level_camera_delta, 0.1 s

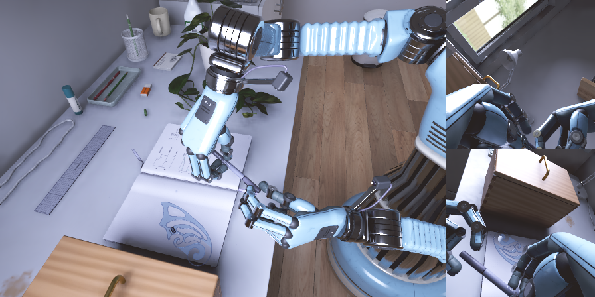R -22 440 379, 33 89 31, -66 45 -60, 5, tips 16 72 127, 25 94 127, 7 94 127, -10 65 58, -22 63 51. L 47 449 313, -65 -2 76, 72 31 62, 23, tips 17 -70 128, 26 -109 127, 7 -109 127, -9 -63 72, -20 -61 63. Camera 1317, -3 73 69, 100 4 0

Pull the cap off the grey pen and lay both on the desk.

R500499500500500500495t500506498i499496499m499496499r500500500l500500500 L494499506500500500498t499499500i500501500m500501500r500500499l501500500
